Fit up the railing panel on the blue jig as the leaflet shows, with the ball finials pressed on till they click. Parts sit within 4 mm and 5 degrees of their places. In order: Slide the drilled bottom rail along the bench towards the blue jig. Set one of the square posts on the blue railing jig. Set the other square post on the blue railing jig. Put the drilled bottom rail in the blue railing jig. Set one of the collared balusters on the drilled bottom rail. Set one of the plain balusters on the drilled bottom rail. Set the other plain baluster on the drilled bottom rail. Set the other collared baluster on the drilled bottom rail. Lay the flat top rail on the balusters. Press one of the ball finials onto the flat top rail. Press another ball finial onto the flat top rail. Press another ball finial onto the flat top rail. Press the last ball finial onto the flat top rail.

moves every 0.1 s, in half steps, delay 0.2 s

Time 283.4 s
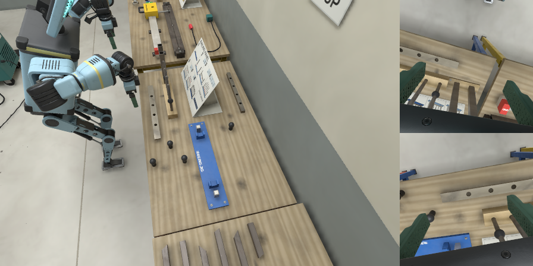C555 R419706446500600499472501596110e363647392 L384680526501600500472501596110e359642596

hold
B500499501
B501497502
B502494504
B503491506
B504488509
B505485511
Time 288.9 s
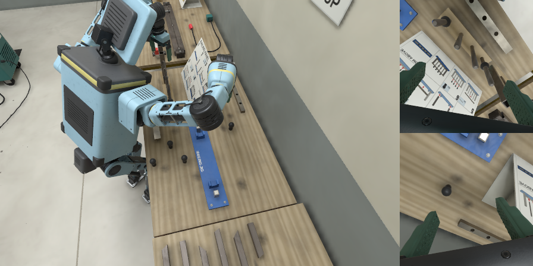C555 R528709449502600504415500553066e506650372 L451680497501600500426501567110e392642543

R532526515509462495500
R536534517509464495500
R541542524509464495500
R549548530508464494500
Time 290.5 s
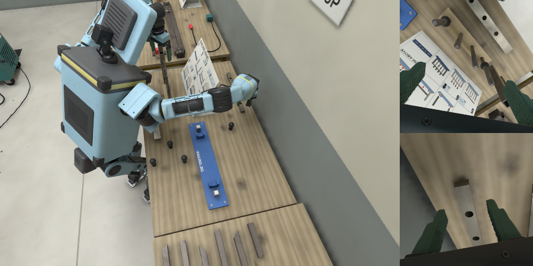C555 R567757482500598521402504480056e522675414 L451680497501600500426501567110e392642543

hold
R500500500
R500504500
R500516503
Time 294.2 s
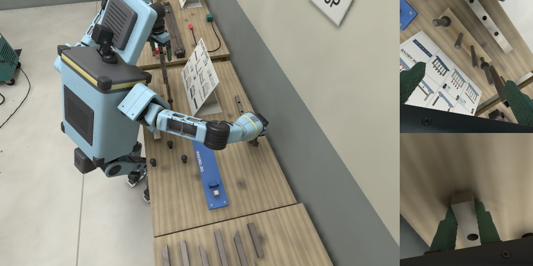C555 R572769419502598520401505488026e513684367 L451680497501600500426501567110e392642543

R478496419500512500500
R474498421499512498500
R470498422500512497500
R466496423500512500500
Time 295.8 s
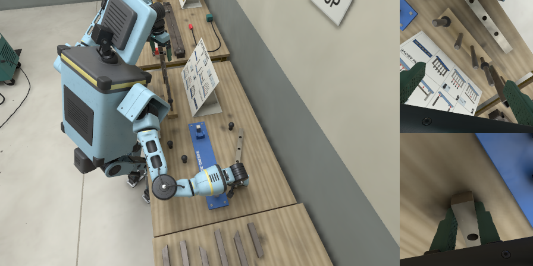C555 R544770357509598519402505521026e463713330 L451680497501600500426501567110e392642543

hold
hold
hold
R499508498500502500520
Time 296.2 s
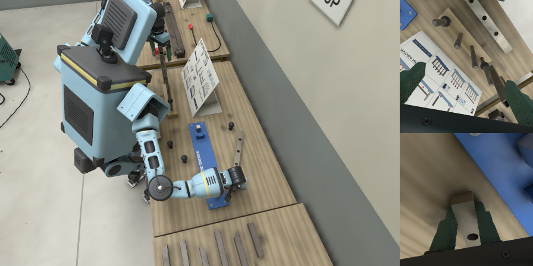C555 R543770355510598519403505522026e461713329 L451680497501600500425501567110e392642543

hold
hold
hold
R500490500
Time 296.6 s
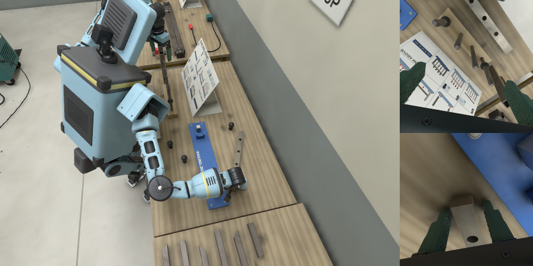C555 R543771354510598519403505523046e461713329 L451680497501600500426501567110e392642543

R500470500
R499456506500498500500
R494454515501498502500
R489448531504496505500
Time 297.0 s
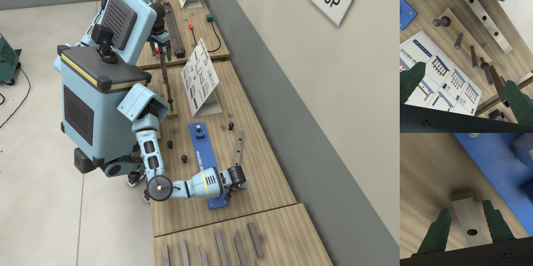C555 R543765355509598519403505522046e461712329 L451680497501600500426501567110e392642543

R480440553508494507500
R474434568509490508500
R469432574510488510500
R469434577511488511500
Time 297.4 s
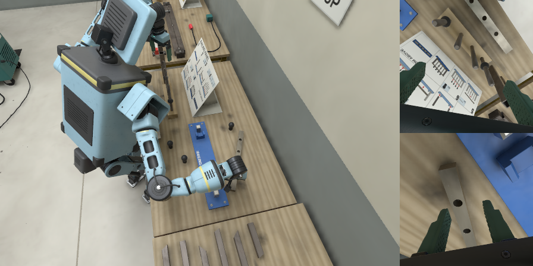C555 R538750367503597525401499516046e463710329 L451680497501600500426501567110e392642543

R470434582511488511500e533482507
R468436583513488513500
R467440584512486516500
R468440586514486515500
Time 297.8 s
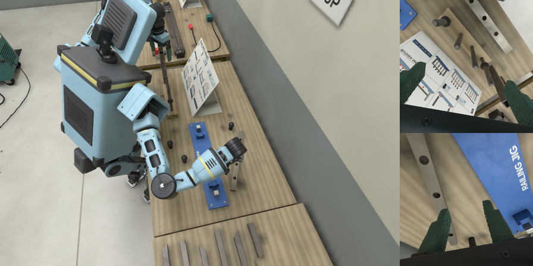C555 R530736385492594532401489507046e469707330 L451680497501600500426501567110e392642543

R468440586514486515500
R465442585514484515500
R465442585515484516500
R466444587515484516500e547472522
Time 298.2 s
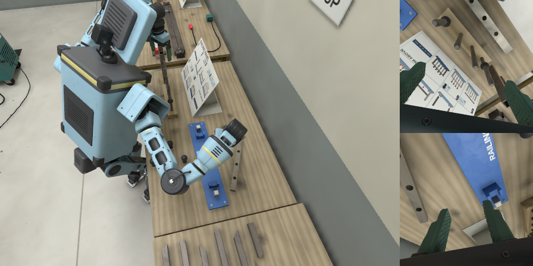C555 R524725402480590539402480496046e479704334 L451680497501600500426501567110e392642543

R466444587518484517500
R465442585518484517500
R465440585515484516500
R467438584515484516500
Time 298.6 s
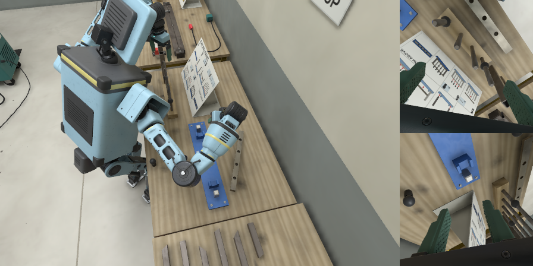C555 R516712420464581545407469481046e490698340 L451680497501600500426501567110e392642543

R467436581517484515500
R467434579514486515500
R468430576513488513500
R470428569511490511500
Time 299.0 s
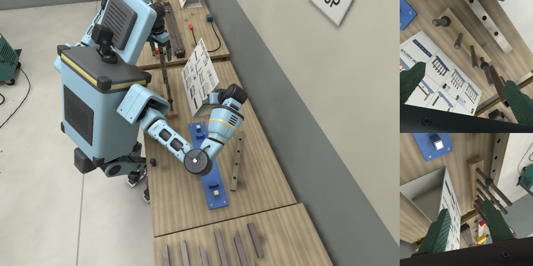C555 R508698438449572548414461467046e501689349 L451680497501600500426501567110e392642543

R472428562509492508500
R478436550506494505500
R485454532
R491472517
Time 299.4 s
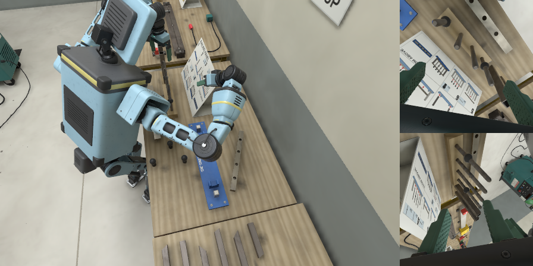C555 R501682453442565548419458458046e508680359 L451680497501600500426501567110e392642543

R498488507
hold
hold
hold
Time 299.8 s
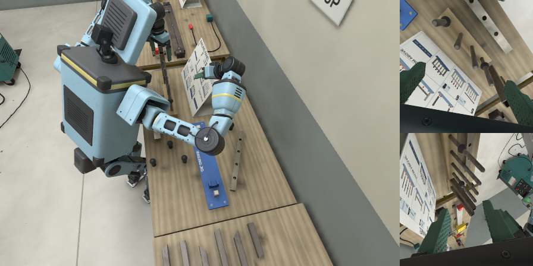C555 R501680454442565549419458458046e510678361 L451680497501600500426501567110e392642543

B499498496
B497495490
B496491483
B494487477
B492483470
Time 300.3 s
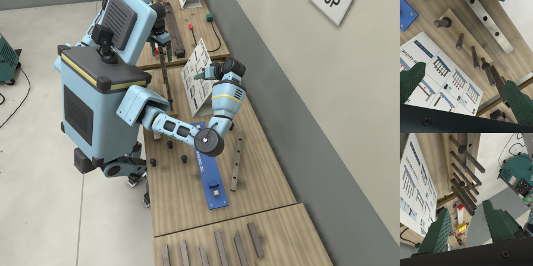C555 R501680451443565550418458460046e508678356 L453680494501600500427501568110e396642541

B490480464
B488477458
R499500498 B487474453
B486472447
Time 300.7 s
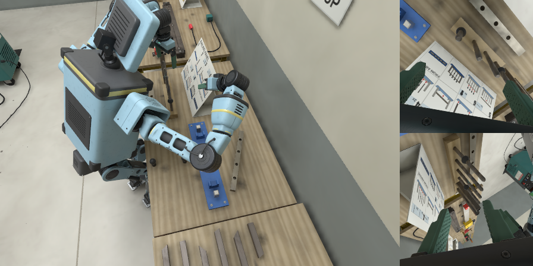C555 R506680431448565555415458468046e502678334 L461680479501600500434501575110e410642530

B484470443
B483468440
B482466437
B481464434
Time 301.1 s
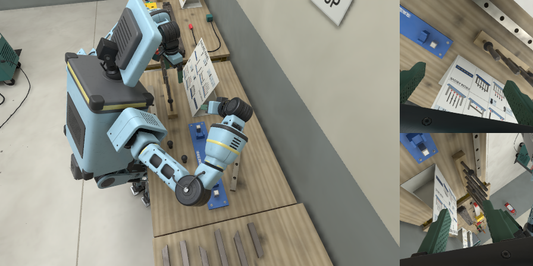C555 R508680397457565563411458483046e488678301 L472680452501600500447501585110e431642509

B480464433
B480463431
B480463431
B481464432
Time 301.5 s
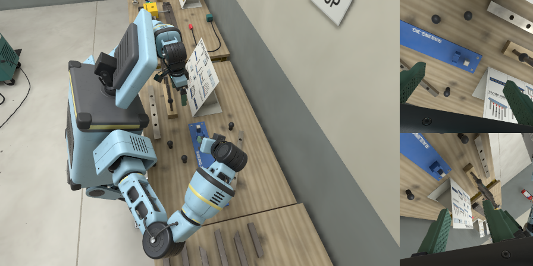C555 R502680355471565570409458501046e463678264 L479680416500600500465500594110e450642480

B481464433
B481465434
B482466437
B483467440
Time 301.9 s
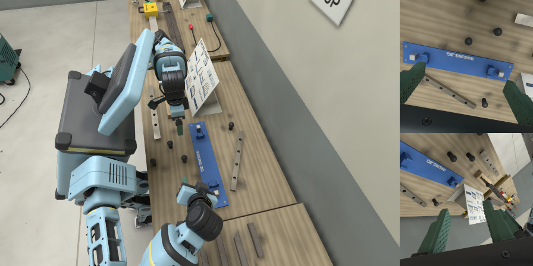C555 R488680314487565575411458520046e431678234 L478680379500600500486500599110e463642448

B484469443
B485472447
B487475453
B489478458
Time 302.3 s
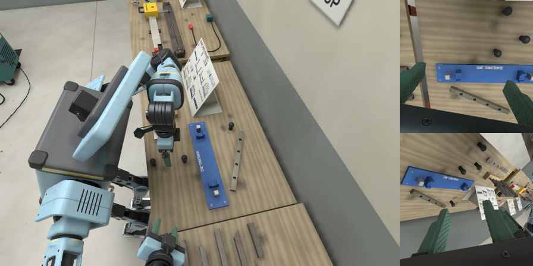C555 R469680282500565576416458536046e399678214 L470680347500600500504500600110e469642419

B490481464
B492483470
B494487477
B496491483
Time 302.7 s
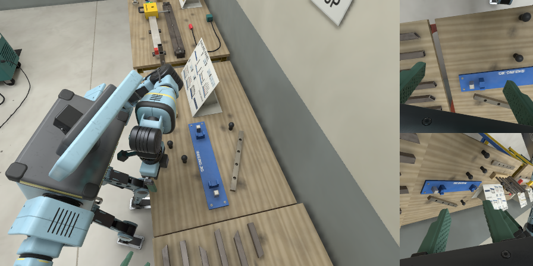C555 R453680263510565576421458546046e378678204 L462680327500600500516500599110e469642400

B498495490
hold
hold
hold
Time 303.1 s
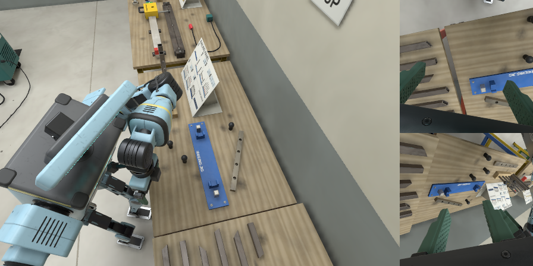C555 R447680256513565575423459549046e371678202 L459680320500600499520500598110e469642394

hold
hold
R501500502500500500540 L508510517500498500460
R504500505500500500540 L518522539500494500460
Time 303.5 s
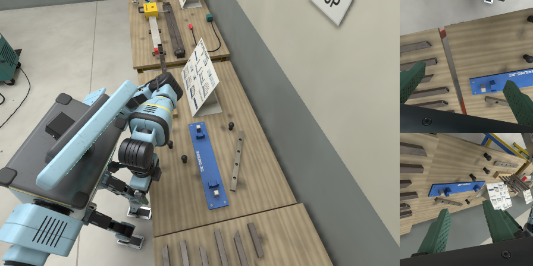C555 R447680256513565575423458549046e371678202 L459680320500600499520501598110e470642395

R503500508500500500540 L529534564500488500460
R503500508500500500540 L534542580500486500471
R505500506500500500535 L534544590500484500500e514526596
R506500508 L532544594500482500500e506526599
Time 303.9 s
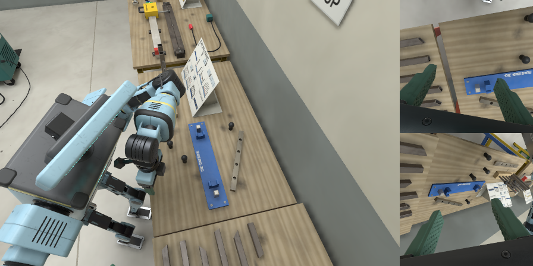C555 R448680257513565575423458549083e372677202 L464686330501600499514501599067e474647408

R506500508 L531542595500480500500e499528600
R506502511 L529540599501478502500
R506502511 L524536600501478502500
R507500512 L523534601500476500500
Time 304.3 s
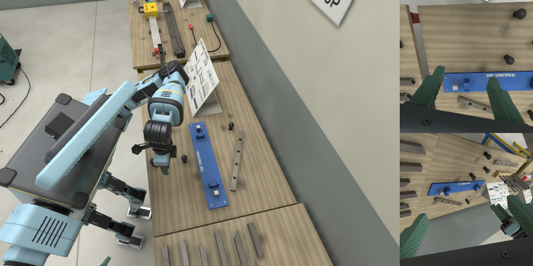C555 R449680259513565575423458549110e373677202 L471697354500600499498501600060e474653430

R507500512 L518532602500476500500e465530598
R508502514 L515528605502474499500
R508502514 L511522605503474500500
R509500515 L508520608501472502500
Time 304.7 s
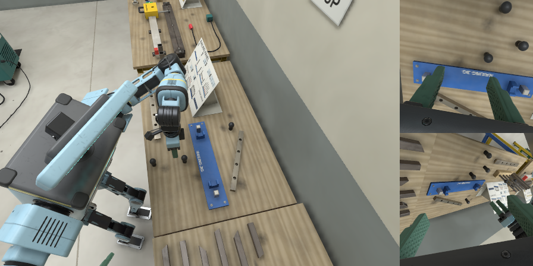C555 R450680262513565575423459549110e375675202 L475703374501600499482501598060e466661452

R509500515 L503518609500472500500
R509500515 L500514608500472500500e426538580
R511500517 L496510609502470499500e418534574
R509500518 L492506607503468500500
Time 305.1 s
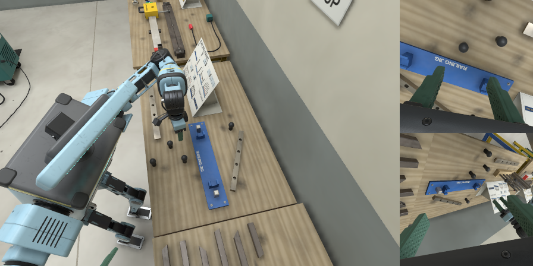C555 R452680265513565575423458549110e377674203 L476708398500600499461501592060e452670472

R509500518 L488504608501468502500
R511500517 L486500609500468500500
R509500518 L481496609502468499500
R508498517 L479492600503470500500
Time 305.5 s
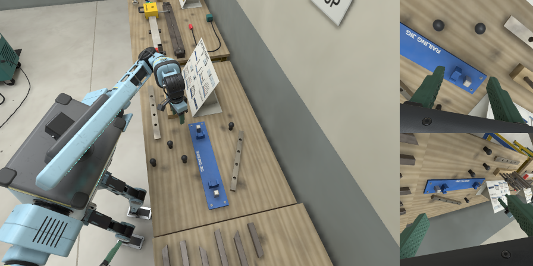C555 R455680269513565575423458549110e380672203 L474709422500600499440501580060e433680485

R507498512 L483492576501476502500
R505500506 L489494551500482500500
R504500505 L491496537502488499500
R502500506e504498502 L490496536500488500500e471504505
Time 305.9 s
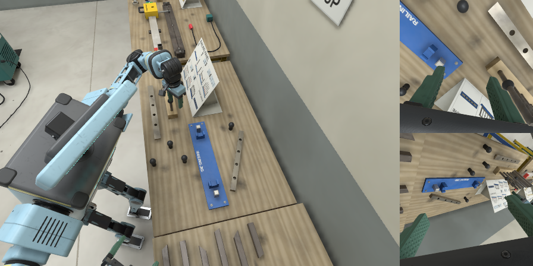C555 R456680272513565575423458549110e381671203 L470708441500600499425501566060e419686490

R503500508e507498502 L491496537500488500500e468496507
R505500509 L487494548501484502500e456496506
R507498512 L478488573500476500500e435488505
R507498515 L471486593500470500500e418486505
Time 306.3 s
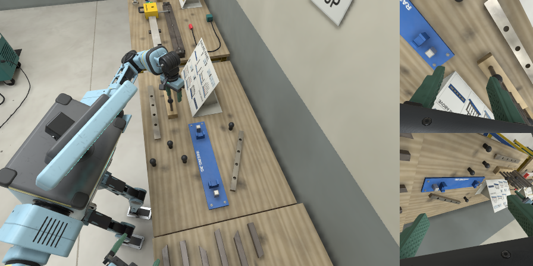C555 R457680274513565575423458549110e383670204 L467707451500600500418500557060e411687491

R508498517500498500500 L464484601500468500500e416476499
R509498515 L463484602500466500500e412468495
R509498515 L463484599500468500500e417454488
R507500515 L463482599500468500500e425444482
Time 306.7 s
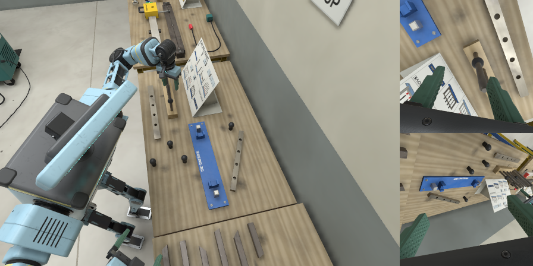C555 R459680277512565575423458548110e386668204 L460704470500600499408501539060e393682491

R505500514 L462482601501468502500e434436477
R507500512 L460486602503468500500e445430472
R509498511 L463488602502468499500e458428469
R507500509 L466490603500468500500e478440474
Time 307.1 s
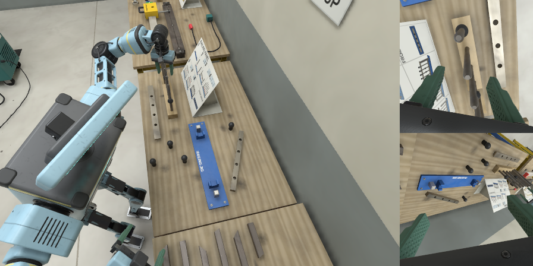C555 R460679280512565575423458548110e388667205 L452700492500600499401500515060e378668486

R505498509 L468494606502470499500e497468490
R505500509 L471500606502472499500
R505500509 L475508608501476502500
R503500508 L484516606501480502500
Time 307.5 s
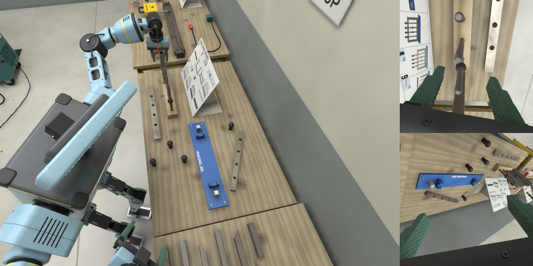C555 R462679282512565575423458548110e389666206 L444697515501600500400501492060e377660483

R504500505 L492526600500486500500
R504500505 L499532587501492502500
L503530563
R501500502 L507524538
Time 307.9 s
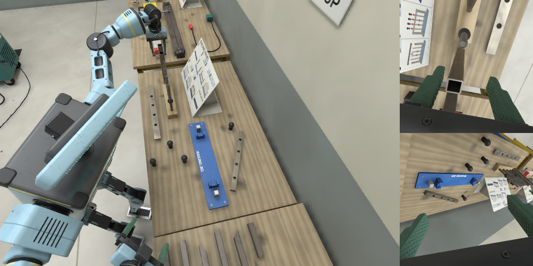C555 R462679284512565575423458548110e390665206 L440702539500600499402500478060e387662487

L505514516502500499500
R500500500
hold
hold
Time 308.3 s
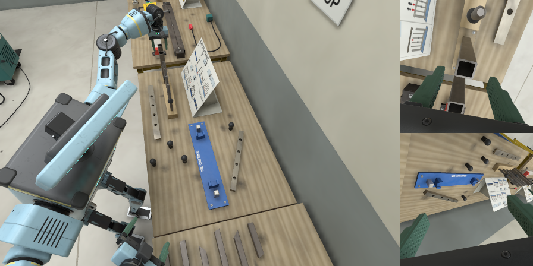C555 R463679284512565575423458548110e391665206 L441705544500600500403500478060e391664488

hold
L502522499
L502544496
L503558498e488524504
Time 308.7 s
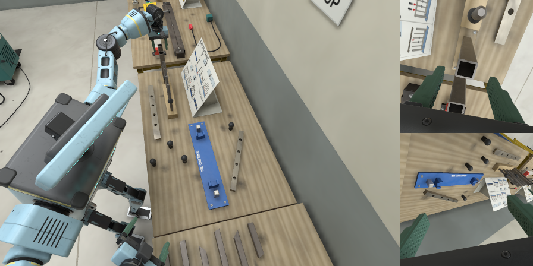C555 R463679284512565575423458548110e391665206 L441706544500600500403500478060e390664488

L502560499
L502554499
L500542500
L502522499
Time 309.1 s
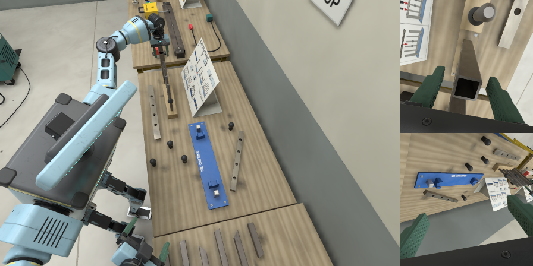C555 R463679284512565575423458548110e391665206 L442719544500600500403500478060e388669489

hold
L500500500
hold
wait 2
L500500500500500500460
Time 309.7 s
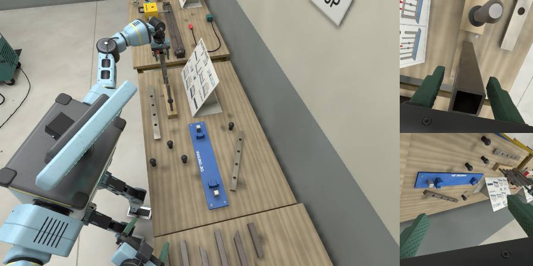C555 R463679284512565575423458548110e391665206 L442722544500600500403500478060e388669489

L499500498500500500460
L500500500500500500460
L500500500500500500460
L500500500500500500470
hold
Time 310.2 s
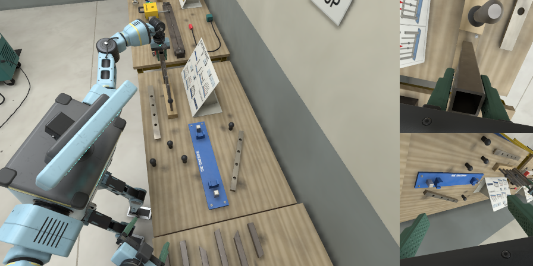C555 R463679284512565575423458548110e391665206 L442722544500600500403500478030e388669489

L500488500
L500466500
L500446500
L504436499
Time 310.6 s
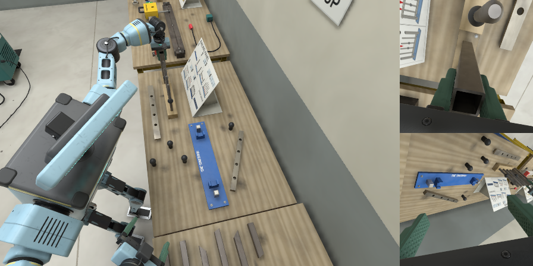C555 R463679284512565575423458548110e391665206 L442719544500600500403500478030e388668489

L523450490
L553480477e528504504
L573502456
L579510436
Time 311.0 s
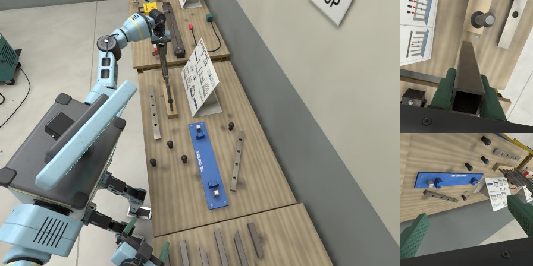C555 R462679284512565575423458548110e391665206 L447710542500600500403500478030e393666489

L572508419
L563506408
L554504403
L544504397e504504502
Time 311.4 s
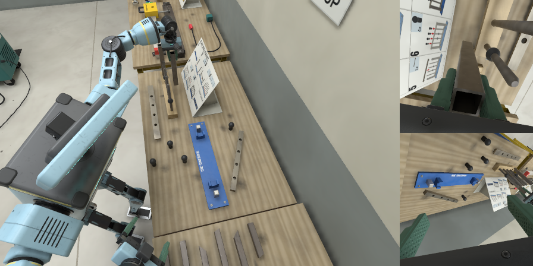C555 R463679284512565575423458548110e391665206 L465713523500600501403500478030e396667489

L538502395
L532500394
L527500391498500501500
L524498390
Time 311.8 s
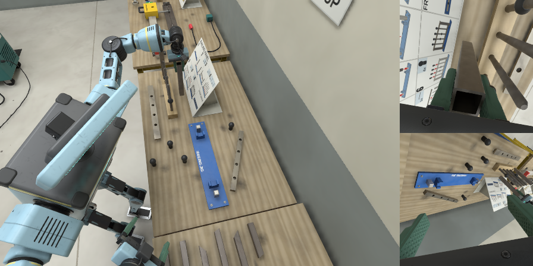C555 R463679284512565575423458548110e391665206 L472714503500600501403501478030e397667489

L521498390e525512503
L520498388e534520504
L519496387e541524504
L515494389
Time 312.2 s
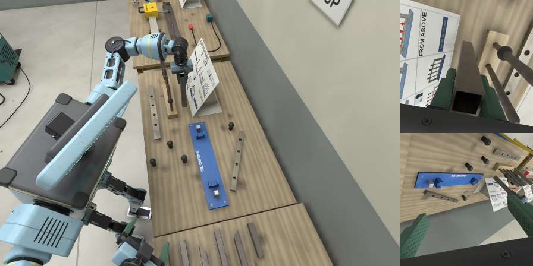C555 R463679284512565575423458548110e391665206 L478715478500600501403500478030e402669490

L515494389
L515494389
L515496389
L517494388
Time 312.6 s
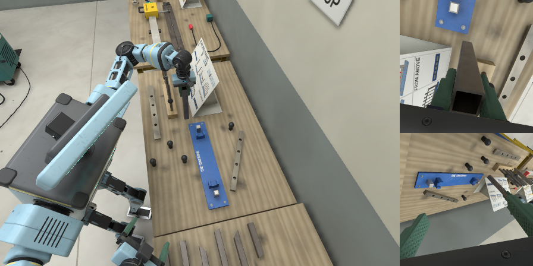C555 R463679284512565575423458548110e391665206 L482714451500600501403500477030e416678490

L516492397e609582464
L513492412e588542460
L510492424500502500500e567508466
L511492423e563496467
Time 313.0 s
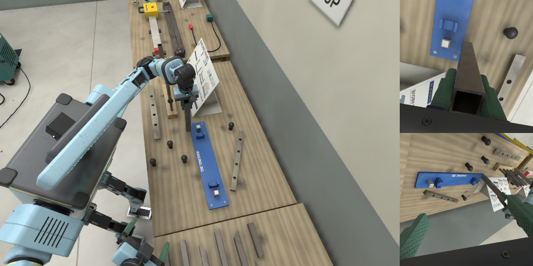C555 R463679284512565575423458548110e391665206 L485714430500600500403500477030e438693483

L516492407e578492450
L519488394e583484438
L521488390e580476433
L523490389e571460432
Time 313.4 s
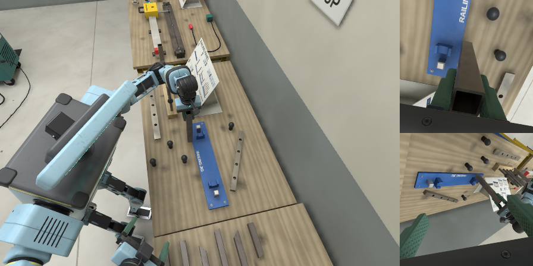C555 R463679284512565575423458548110e391665206 L488713412500600500402500478030e454691472

L524488390e565452427
L528486392e557442423
L532486394500500500500e548438422
L536484396e545446412
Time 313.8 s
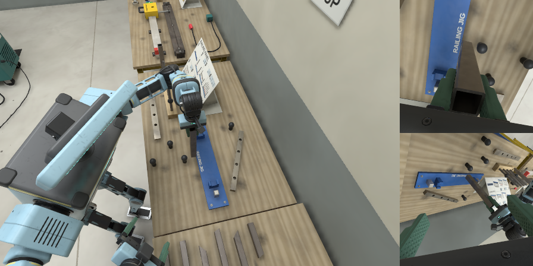C555 R463679284512565575423458548110e391665206 L494711388500600500402500478030e469681456

L540484398e542462404
L546482399e534458403
Re498494501 L552484401499500498500e527462401
Re502506499 L557484407e520478398
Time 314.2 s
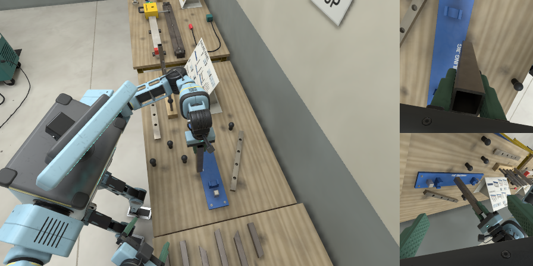C555 R463679284512565575423458548110e391664206 L504708363500600501402500478030e478671435

L562486414e518490395
L559486429e508494413
L547494453e504498434
L532496476e501500462
